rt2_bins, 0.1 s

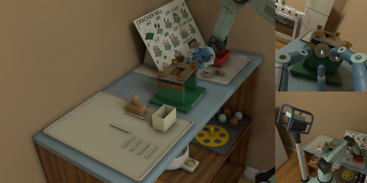R 412 -168 98, 33 95 -2, 93 -33 -16, 42, tips 0 -29 147, 25 15 146, -25 15 146. Base. Camera 300 1038 713, 26 -82 -52, -97 -25 -9

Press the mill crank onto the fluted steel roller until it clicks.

0 126 123 127 117 132 128 177 128 128 128 129 128 128 127 128 128 128 128 128
